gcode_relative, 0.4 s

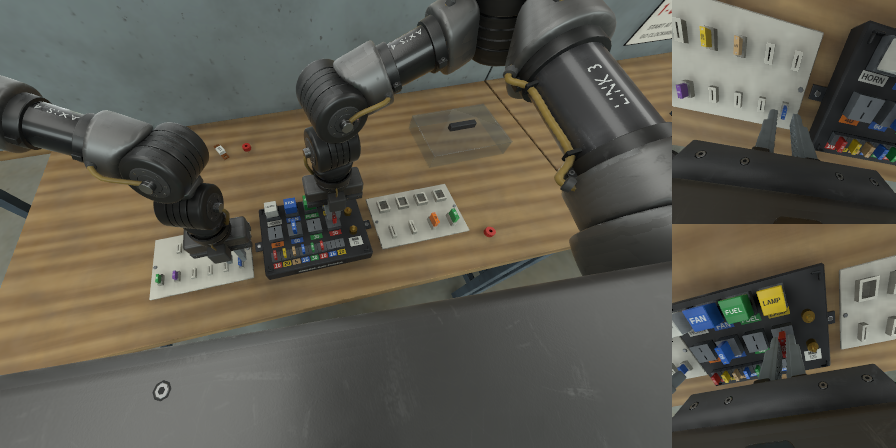R 425 -54 83, 0 0 -100, 6 -100 0, 8. L 368 173 51, 0 0 -100, 7 -100 0, 19. Base. Camera 115 -10 603, 47 -8 -88, -16 -99 0

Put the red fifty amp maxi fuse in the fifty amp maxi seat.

T1 G91 G1 X-0.1 Y-0.2 Z-15.1 A0.0 B0.0 C0.0 S0.0
